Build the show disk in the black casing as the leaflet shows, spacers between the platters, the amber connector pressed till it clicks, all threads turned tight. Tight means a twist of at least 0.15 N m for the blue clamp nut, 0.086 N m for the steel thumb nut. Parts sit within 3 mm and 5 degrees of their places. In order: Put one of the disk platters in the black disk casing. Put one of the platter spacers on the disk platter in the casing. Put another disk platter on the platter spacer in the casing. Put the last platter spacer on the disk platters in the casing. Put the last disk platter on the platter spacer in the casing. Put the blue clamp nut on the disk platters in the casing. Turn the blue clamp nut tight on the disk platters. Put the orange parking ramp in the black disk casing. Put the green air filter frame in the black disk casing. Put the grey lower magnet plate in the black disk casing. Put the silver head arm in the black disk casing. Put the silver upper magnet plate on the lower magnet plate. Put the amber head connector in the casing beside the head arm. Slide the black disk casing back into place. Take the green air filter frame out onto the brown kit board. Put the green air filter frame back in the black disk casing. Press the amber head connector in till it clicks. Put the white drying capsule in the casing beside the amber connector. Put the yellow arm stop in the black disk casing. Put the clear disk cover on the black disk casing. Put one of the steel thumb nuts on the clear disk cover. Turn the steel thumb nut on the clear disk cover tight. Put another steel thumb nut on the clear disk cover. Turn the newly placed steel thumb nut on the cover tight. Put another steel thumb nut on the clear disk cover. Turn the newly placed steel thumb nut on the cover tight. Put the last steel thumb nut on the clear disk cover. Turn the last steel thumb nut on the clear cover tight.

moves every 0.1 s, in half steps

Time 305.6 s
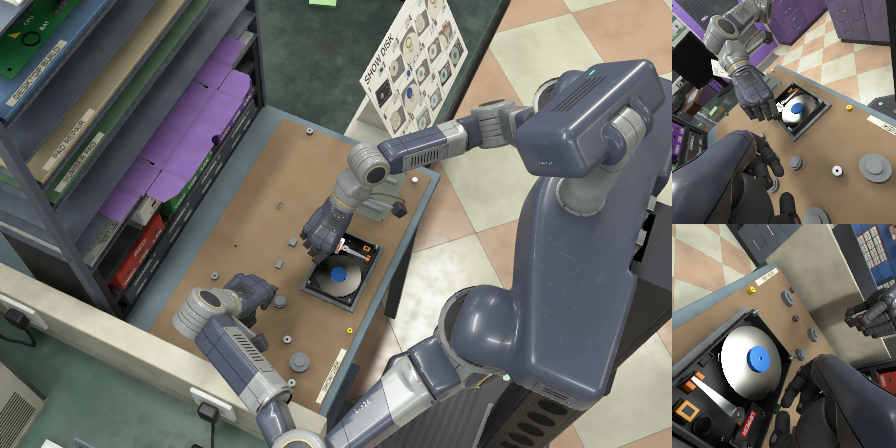C561 R501858431473596513456500410000t518535605i519555607m507544568r490541561l479540555e591816484 L471840387500600500442500418010t517471606i518435607m506457574r490460566l479461560e497782305

R504498498492500482500i500499500
R502500499490500478500t499504501i500497501m500500506r500499505l500499505
R501500502489500476500t499504501
R501500502488500479500
R501498502489500481500t500504501l500500501
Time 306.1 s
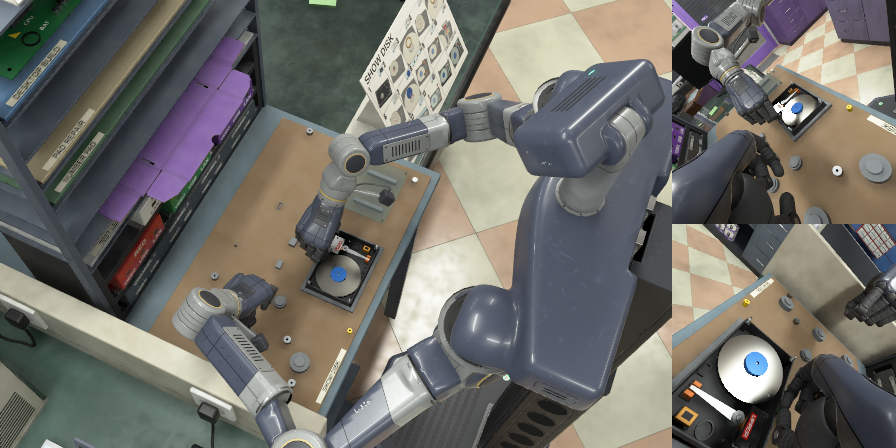C561 R502858431493600504456500410000t517539606i519552608m507543573r490540565l479539559e583813485 L471840387500600500442500418010t517471606i518435607m506457574r490460566l479461560e497782305

R502498499494500487500t500502500
R502498499497500495500t501502498i501497498m499500500l500500499
Ri501496498m500500497r500501498l501500497
Rr500500497
R503494501t500502499m500500497l501500497
